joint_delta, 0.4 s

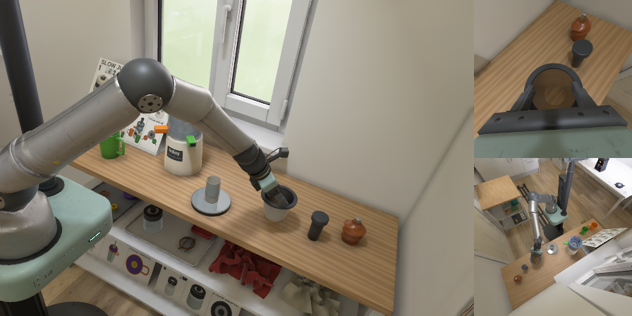R joints -28 44 29 96 -87 19 -101, 516 503 119, 48 43 -77, 66 -75 0, 75. Torso joints 474. Camera 656 -303 749, -29 79 -54, 89 43 14

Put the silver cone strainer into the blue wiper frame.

R537413595549633530355535
